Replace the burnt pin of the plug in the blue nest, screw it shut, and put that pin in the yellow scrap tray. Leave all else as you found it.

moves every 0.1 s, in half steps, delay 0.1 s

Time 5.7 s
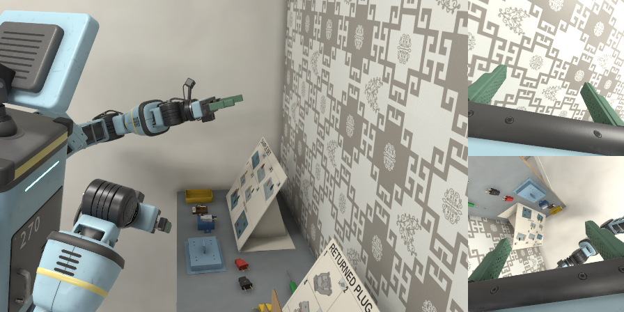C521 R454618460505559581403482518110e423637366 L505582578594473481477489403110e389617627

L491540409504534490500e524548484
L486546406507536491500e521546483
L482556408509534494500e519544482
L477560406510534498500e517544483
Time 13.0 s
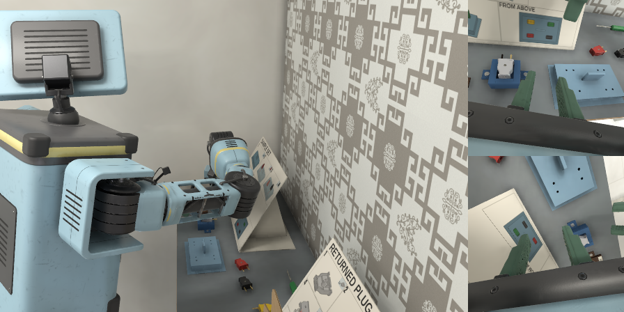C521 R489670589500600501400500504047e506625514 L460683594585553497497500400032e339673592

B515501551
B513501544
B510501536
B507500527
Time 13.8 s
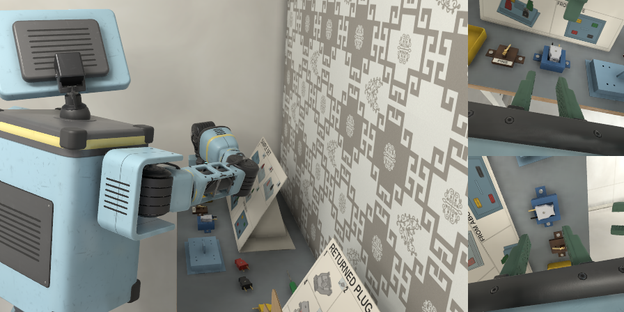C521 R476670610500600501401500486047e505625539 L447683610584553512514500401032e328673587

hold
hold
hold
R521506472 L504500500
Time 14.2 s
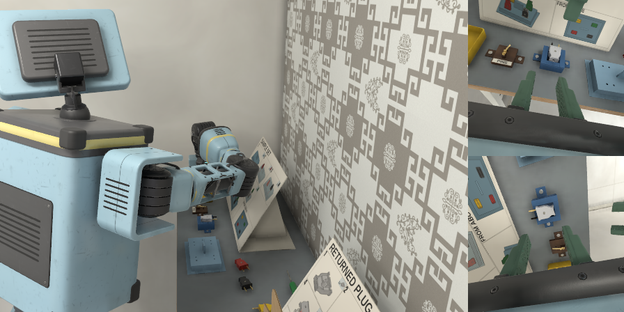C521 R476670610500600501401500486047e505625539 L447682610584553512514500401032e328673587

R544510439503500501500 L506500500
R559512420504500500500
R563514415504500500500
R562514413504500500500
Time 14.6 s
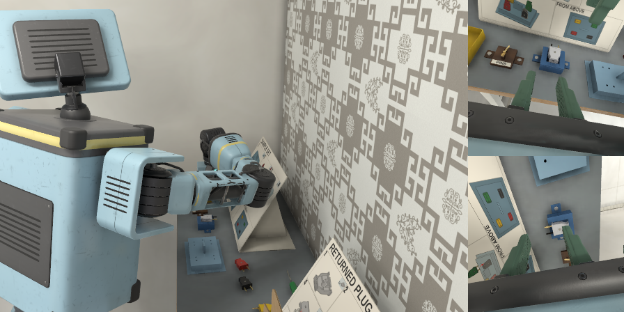C521 R486672597500600503401501486047e516627528 L448682609584553512514500401032e329673587

R564514412505502502500
R564514412
R563516410503500501500
R564516412504500500500
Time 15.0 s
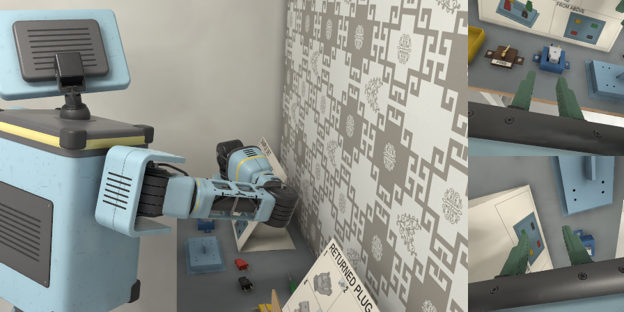C521 R502676575499600508401500487047e532630500 L448682609584553512514500401032e329673587

R564516412503500501500
R564514412503500501500
R564514412504500500500
R564514412504500500500
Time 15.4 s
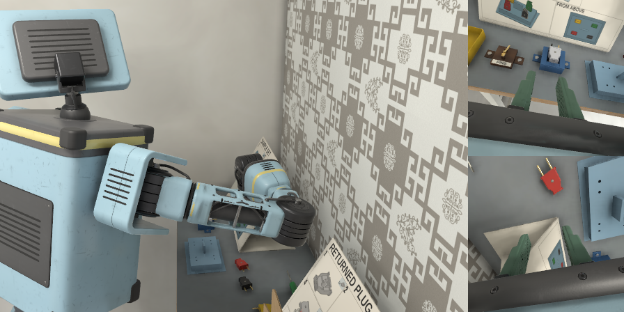C521 R517679555499599511401501487047e537627475 L448682610584553512514500401032e329673587

R564514412503500503500
R565516414503502503500
R563516415504502500500
R562514413504500500500
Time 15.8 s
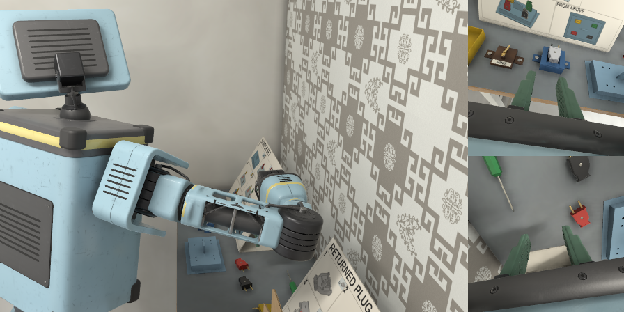C521 R531683536498599514401500488047e536620451 L448683610584553512514500401032e329673587

R563514415504500500500
R557512423
R546510438503500501500
R525506466
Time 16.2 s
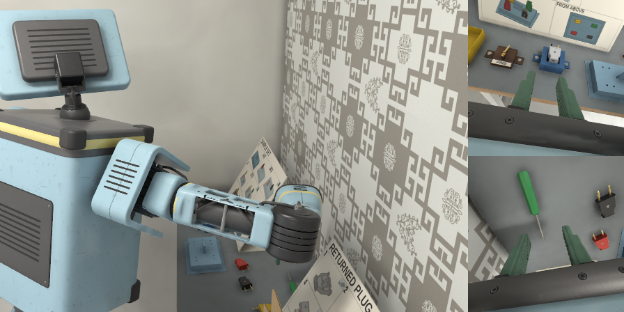C521 R543685520498599517401500488047e532612439 L448682609584553512514500401032e329673587

R506502489
hold
R500500500
R502504499500500500496
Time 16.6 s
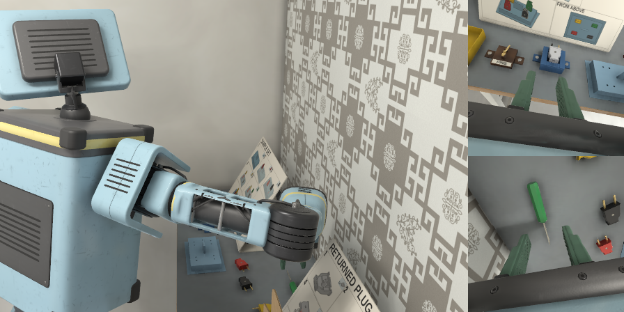C521 R545685518498598517401500488047e531610436 L448683610584553512514500401032e329673587

R506528498
R509556494500498500495
R507562497
R505556502
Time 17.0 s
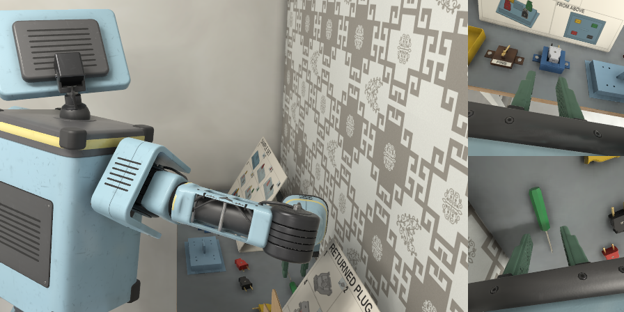C521 R546695517498598517401500487042e531612438 L448683609584553512514500401032e329673587

R502548506
R500540506
R500524504
hold
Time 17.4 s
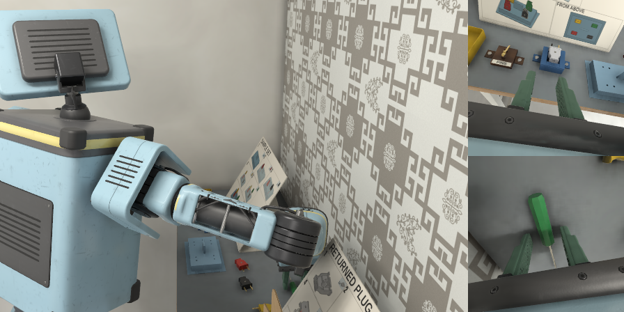C521 R547703518498598517401500487042e532616440 L448682610584553512514500401032e329673587

R500500500
R500500500500500500460
R500500500500500500460
R500500500500500500460
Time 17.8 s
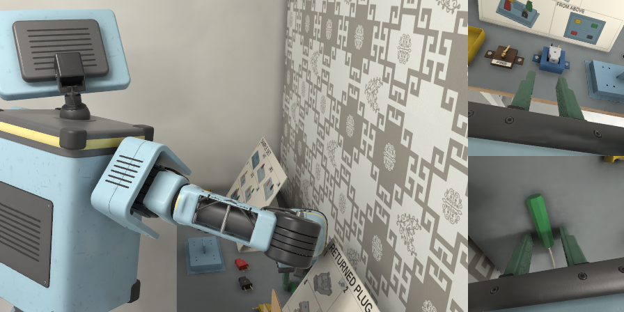C521 R547704518498598517401500487032e532617441 L448682609584553512514500401032e329673587

hold
hold
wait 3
R501464497
R499428496
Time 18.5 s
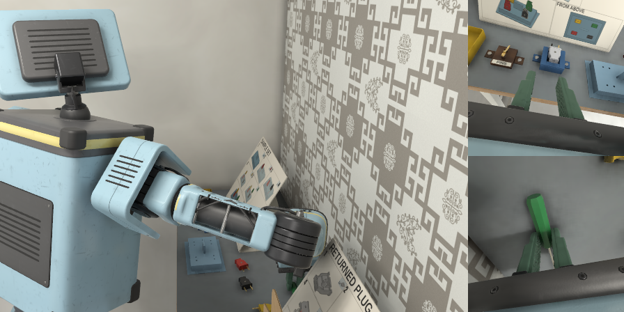C521 R546703518497599517401500487017e532615440 L448683610584553512514500401032e329673587

R489410504
R473414519498500501500 L500500500
R453432545496500500500
R437454568494500500500
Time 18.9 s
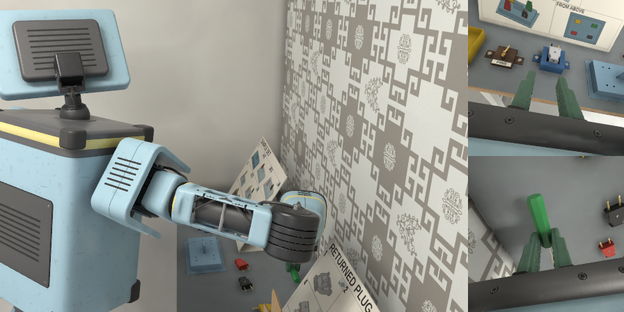C521 R543684521498599517401500487017e532612439 L448682609584553512514500401032e329673587

R430466578494500500500e525538574
R427470581495500498500e525534583
R424472580495498498500
R424476580496498500500
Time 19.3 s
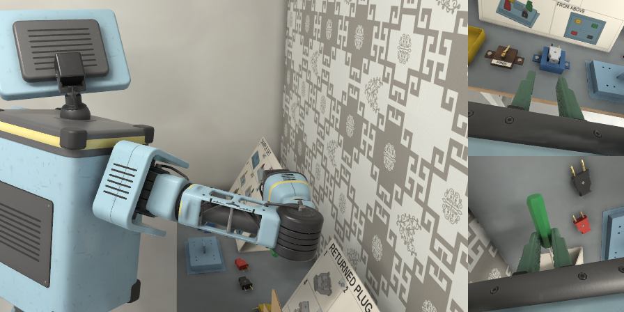C521 R529677536498599513401500487017e536618452 L448682610584553512514500401032e329673587

R425474582496500500500
R425474582496500500500
R424474580496500500500
R426474579496500500500
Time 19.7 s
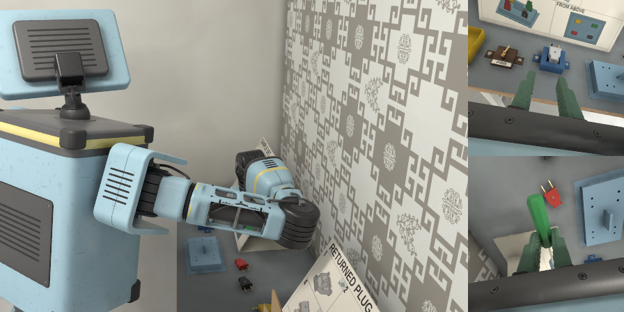C521 R512672553499600509401500486017e537626476 L448682610584553512514500401032e329673587

R426474579495500498500
R424474580495500498500e468494619
R423474583496500500500e466470613
R426474584496500500500e459464607
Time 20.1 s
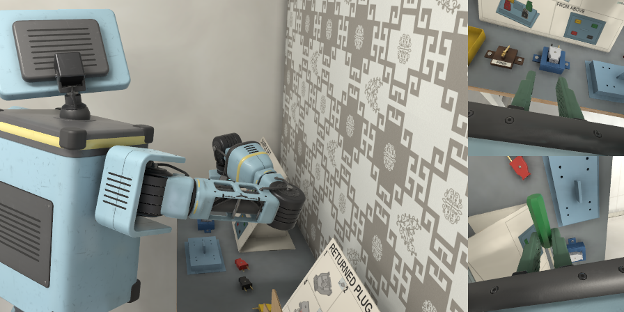C521 R495666571500600505401500487017e532627502 L448682610584553512514500401032e329673587

R431480586496500500500e450458602
R437492590e443462594
R456512595498500501500
R476532596
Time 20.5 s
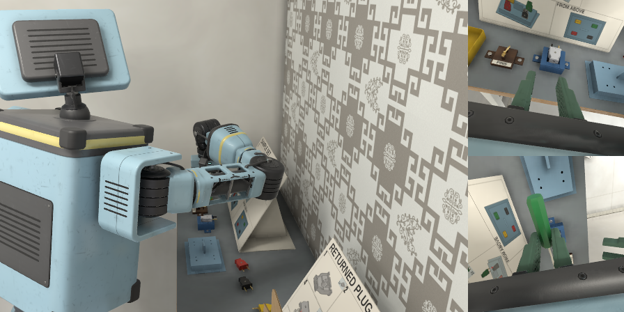C521 R477662593500600501401500487017e517618530 L448682610584553512514500401032e329673587

R496544586
R508544568
R509528538
R504510511
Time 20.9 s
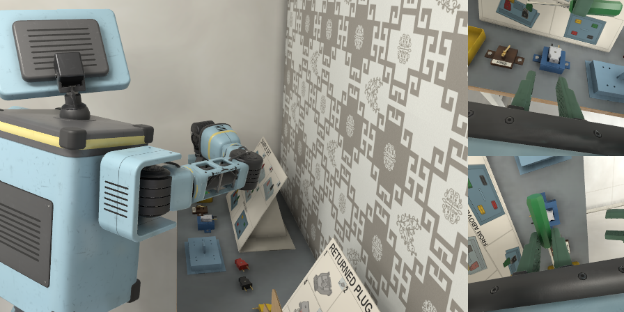C521 R476670608500600500401500487017e508620538 L448683610584553512514500401032e329673587

hold
hold
hold
hold
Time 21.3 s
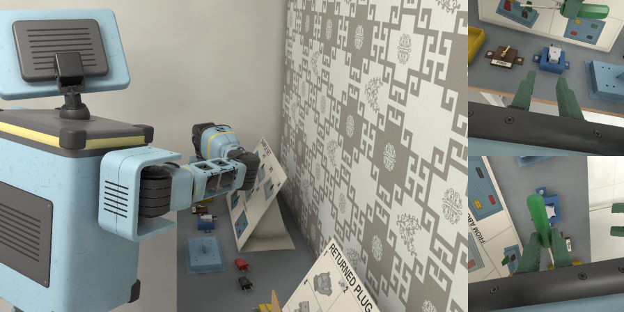C521 R476671610500600501401500487017e507620538 L448682610584553512514500401032e329673587

Re501490502
Re503474503
Re504464505
Re503460503
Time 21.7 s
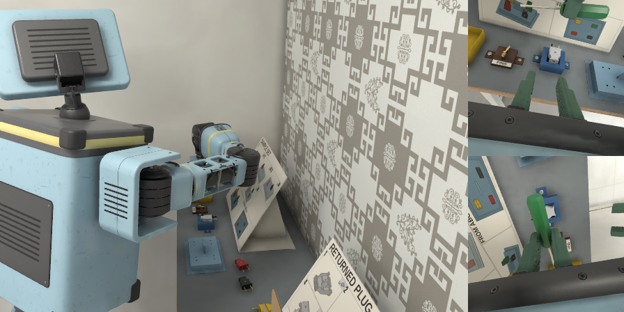C521 R477671610500600501401500487017e507617539 L448682610584553512514500401032e329673587

Re502448506
R502498499500500500500e500454504
Re500476504
hold
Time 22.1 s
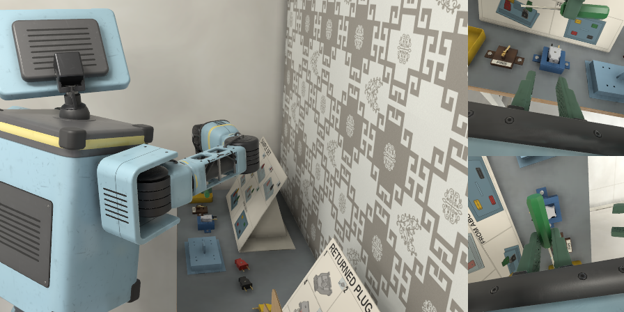C521 R477671610500600501401500487017e508608539 L448683609584553512514500401032e329673587

hold
hold
hold
R502498499 L509498505521506498500
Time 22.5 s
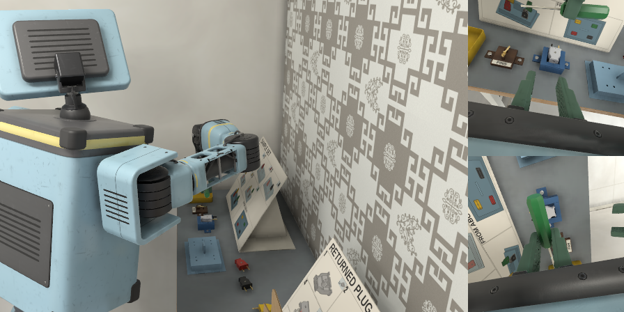C521 R477671610500600500401500486017e508608539 L448682610584553512514500401032e329673587

R504498499 L518492512543510494500
R504498500 L526486517559514491500
L531484518571516489500
L533482519577516488500e512512487
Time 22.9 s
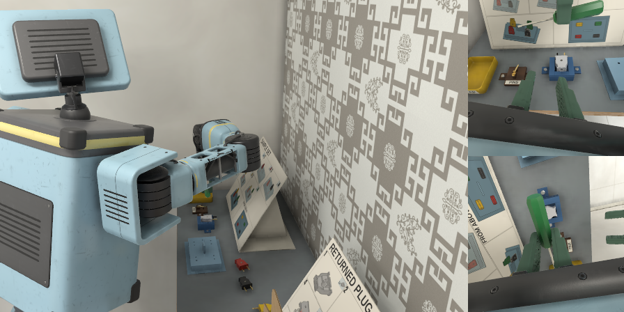C521 R477671610500600501401500486017e508607539 L452680613588543522506534406032e330673588

L533482517579518488500e519524471
L534480514579518488500e522526468
L532480515579516488500e522518478
L532480515577516488500e521504498
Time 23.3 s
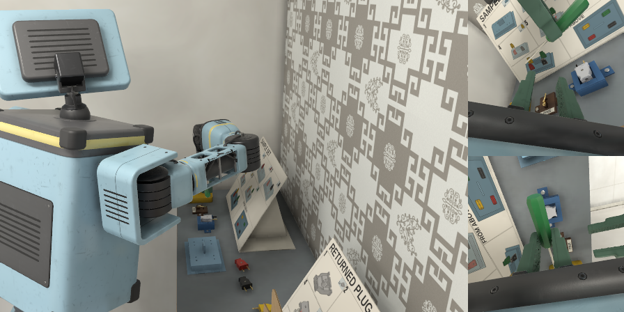C521 R477671610500600501401500486017e508607539 L461676617595516528501586448032e335678582

L534486514567514490500e522494517
L543490515545510493500e536494520
L553494513523506497500e552498516
L556496512e556498510
